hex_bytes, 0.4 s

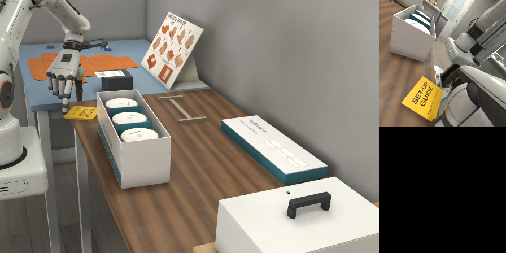R -410 613 1554, -1 100 -1, -14 -1 -99, 84, tips 21 -6 177, 22 138 178, 9 62 106, -14 57 93, -30 55 84. Base. Camera 655, 2 41 91, 100 -5 0

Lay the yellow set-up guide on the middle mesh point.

80580490E80B8037FF61C800800800800800800800800800800800800800800800800800800
